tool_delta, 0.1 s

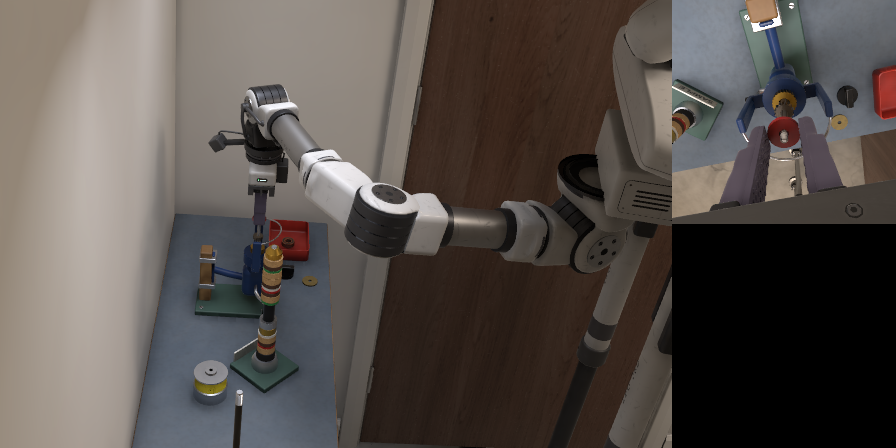R -40 973 1434, 0 100 0, -3 0 100, 24. Camera 1189, 6 56 82, 99 -10 0

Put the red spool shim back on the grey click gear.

R501501525500500500476
